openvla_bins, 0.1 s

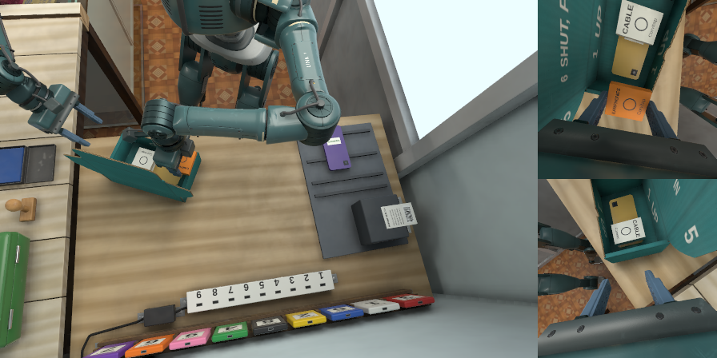R -472 -127 772, 38 41 83, -27 91 -32, 60. L -226 -50 758, -9 31 95, 24 -92 32, 65. Base. Camera 836, 9 -31 -95

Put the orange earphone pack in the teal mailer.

128 128 128 128 128 128 139 115 127 131 128 129 130 145 128 128 128
